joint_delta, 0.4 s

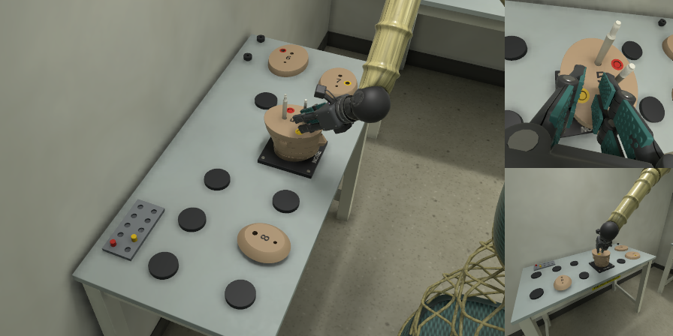R joints 131 22 43 130 60 73 134, 682 -114 971, 67 -31 -67, -41 -91 0, 20. Torso joints 599. Base. Camera 483 945 1932, 21 -65 -73, -95 -31 0

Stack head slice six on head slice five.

R516506501521529506481500 B500500500
